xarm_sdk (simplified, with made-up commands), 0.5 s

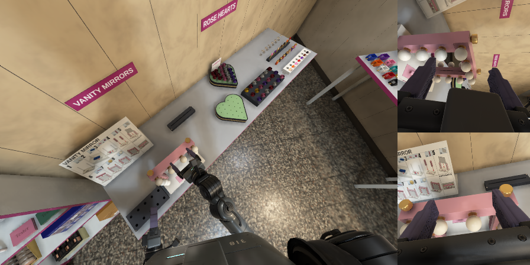R 353 53 356, 73 51 -46, 57 -82 0, 90. L 145 209 296, 98 2 -20, 20 -28 94, 90. Base. Head -10 68. Camera 216 -10 988, 37 -7 -93, -17 -98 0
right.set_servo_cartesian([352.6, 52.8, 355.7, 179.7, -62.8, 34.9])
right.set_gripper_position(811)
left.set_servo_cartesian([145.4, 209.0, 295.5, 101.9, -16.3, 88.0])
left.set_gripper_position(813)
base.move(0.0, 0.0, 0.0)
head.move(-10.0, 68.1)

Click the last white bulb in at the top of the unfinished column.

finish()
